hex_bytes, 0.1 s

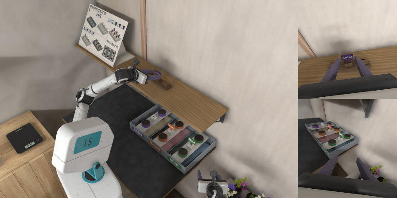R 292 1136 702, 7 57 82, 100 0 -8, 76. L 28 860 1186, 66 43 62, 68 0 -73, 60. Base. Camera 2153, 0 66 75, 100 1 0

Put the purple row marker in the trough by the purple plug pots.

80080080080080080068880F80082280080080087A800800800
